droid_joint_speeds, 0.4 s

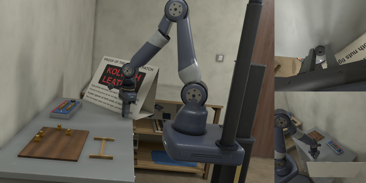R joints 18 25 117 1 37 -42, 370 -93 978, 1 0 -100, 40 -92 0, 24. Torso joints 587. Base. Camera 377 1059 1379, -5 -97 -23, -99 2 11

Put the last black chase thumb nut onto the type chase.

[-0.09, -0.07, -0.26, -0.01, 0.34, -0.43, 0.87, 0.000, 0.000, 0.000, 0.000]
